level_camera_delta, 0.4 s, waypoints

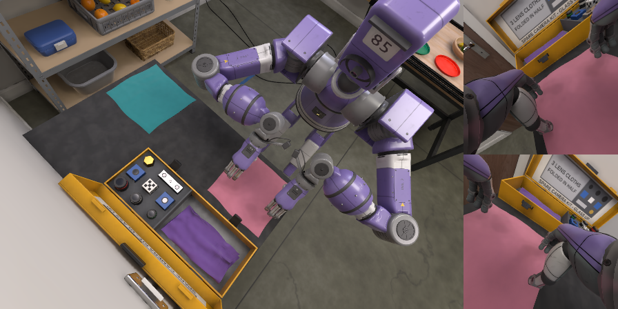R 207 807 316, 0 100 -2, -66 -1 -75, 61, tips 15 9 124, 21 85 126, 4 85 125, -12 86 122. L 333 808 204, -1 100 -1, 66 2 75, 62, tips 15 -8 124, 21 -85 125, 4 -85 125, -12 -86 122. Base. Camera 1663, 19 89 41, 98 -21 0

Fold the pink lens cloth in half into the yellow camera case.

R500516500500500501501t500500500i500500500m500500500r500500500 L500516500499500500499t500500500i500500500m500500500r500500499 B500500500
